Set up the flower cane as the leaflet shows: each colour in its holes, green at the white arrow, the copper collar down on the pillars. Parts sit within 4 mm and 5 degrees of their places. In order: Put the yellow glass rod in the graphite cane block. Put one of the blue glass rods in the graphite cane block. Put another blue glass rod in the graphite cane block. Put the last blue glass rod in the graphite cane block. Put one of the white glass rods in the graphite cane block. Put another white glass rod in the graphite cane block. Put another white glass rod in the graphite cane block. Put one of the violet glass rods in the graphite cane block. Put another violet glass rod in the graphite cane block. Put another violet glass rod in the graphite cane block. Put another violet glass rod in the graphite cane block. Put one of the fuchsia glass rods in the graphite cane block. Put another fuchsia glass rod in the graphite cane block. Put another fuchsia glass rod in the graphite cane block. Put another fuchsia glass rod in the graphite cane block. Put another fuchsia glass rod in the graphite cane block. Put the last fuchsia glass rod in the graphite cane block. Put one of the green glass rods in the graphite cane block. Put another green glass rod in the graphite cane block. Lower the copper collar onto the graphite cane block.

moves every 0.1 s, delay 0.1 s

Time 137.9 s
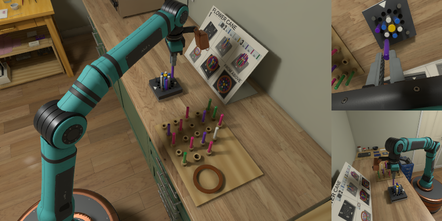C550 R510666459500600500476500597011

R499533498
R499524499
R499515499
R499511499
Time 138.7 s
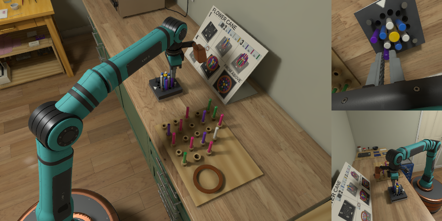C550 R510683459500600500476500597011

hold
hold
hold
R500498499500500500517
hold
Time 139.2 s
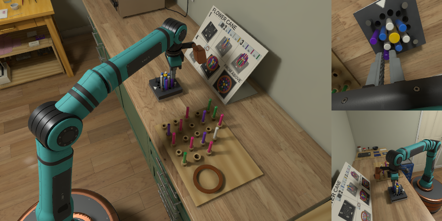C550 R510684459500600500476500597011

hold
hold
R499496498
R500492496
R505489489
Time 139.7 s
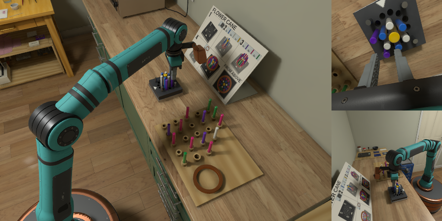C550 R510684459500600500476500597028

R513489477
R521492465
R528495455
R530497451
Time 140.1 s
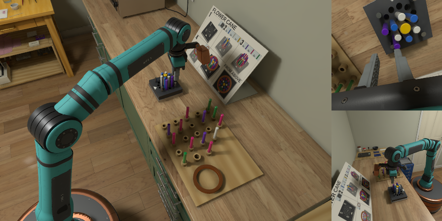C550 R514681453500600500476500597028

R532498449
R531499449
R532499449
R532500449
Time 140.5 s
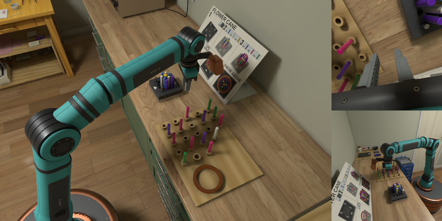C550 R526680435499600500476500597028

R532500449500500499500
R529504452
R525508458
R519512469
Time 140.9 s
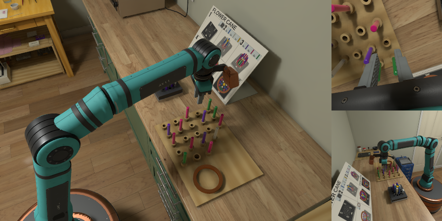C550 R537681418500600501476499597028

R511516480
R505514490
R501509496
hold
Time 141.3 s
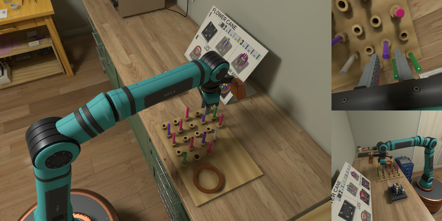C550 R543687409500600500475500597028

hold
hold
R499498499500500500472
hold
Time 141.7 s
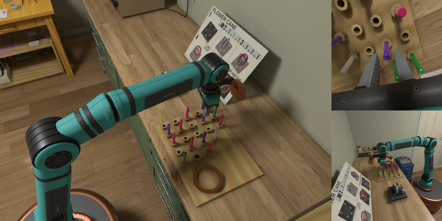C550 R543688409500600500476500597028

hold
hold
R499497499
R499492499
R499483499
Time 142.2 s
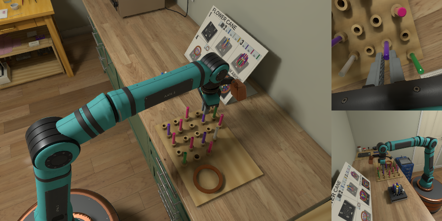C550 R543688409500600500476500597011

R500469498
R499456499
R496447503
R492445510
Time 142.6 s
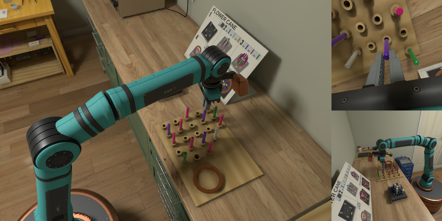C550 R543679409500600500476500597011

R484453524
R477466536
R471482546
R468493550
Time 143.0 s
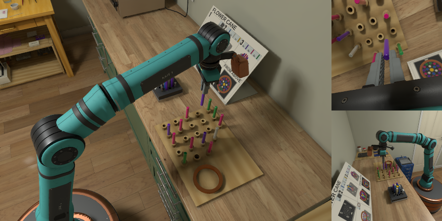C550 R538662416500600500476500597011

R467499551
R467501551
R467501551
R467502551
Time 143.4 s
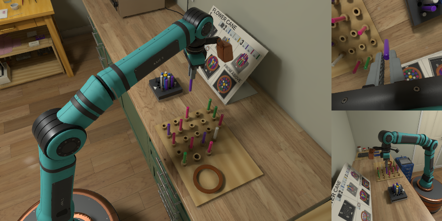C550 R527660435500600500475500597011

R467502551
R467501551
R468501550
R470501547
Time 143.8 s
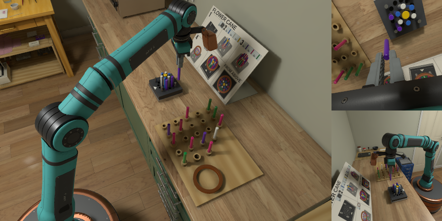C550 R515661454500600500476500597011

R475501537
R481500527
R489499514
hold
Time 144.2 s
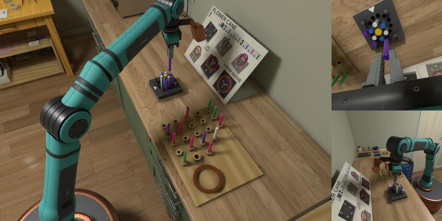C550 R506662469500600500476500597011

hold
hold
hold
R499510499
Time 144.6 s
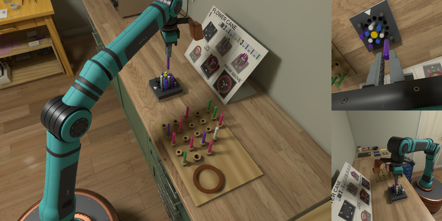C550 R505662470500600500476500597011

R499521499
R499534499
R499537499
R499533498
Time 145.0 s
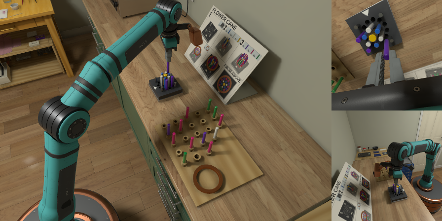C550 R505671470500600500475500597011

R500524499
R500515499
R500511499
R499511498
